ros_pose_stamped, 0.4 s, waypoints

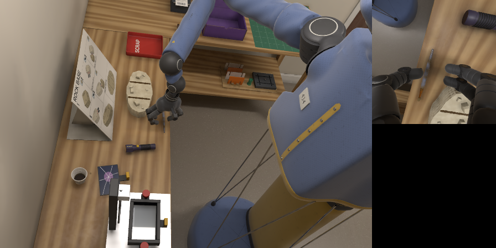R 520 -347 41, 9 -3 -100, 97 21 8, 44, tips 0 -34 159, 15 32 160, -15 32 160. Base. Camera 722 578 1290, -20 -58 -79, -98 9 18
pose: {position: {x: 0.5198, y: -0.3472, z: 0.0413}, orientation: {x: 0.627, y: 0.778, z: 0.016, w: 0.042}}
gripper: {position: 0.0439}
thumb: {thumb_x: 0.0000, thumb_y: -0.0342, thumb_z: 0.1593}
index: {index_x: 0.0152, index_y: 0.0321, index_z: 0.1598}
middle: {middle_x: -0.0152, middle_y: 0.0322, middle_z: 0.1599}
base: {forward: 0.0000, left: 0.0000, turn_left: 0.000}

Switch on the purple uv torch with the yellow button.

pose: {position: {x: 0.5458, y: -0.3066, z: 0.0580}, orientation: {x: 0.435, y: 0.890, z: 0.037, w: 0.130}}
gripper: {position: 0.0440}
thumb: {thumb_x: 0.0000, thumb_y: -0.0338, thumb_z: 0.1583}
index: {index_x: 0.0152, index_y: 0.0326, index_z: 0.1597}
middle: {middle_x: -0.0152, middle_y: 0.0327, middle_z: 0.1598}
base: {forward: 0.0000, left: -0.0001, turn_left: 0.000}
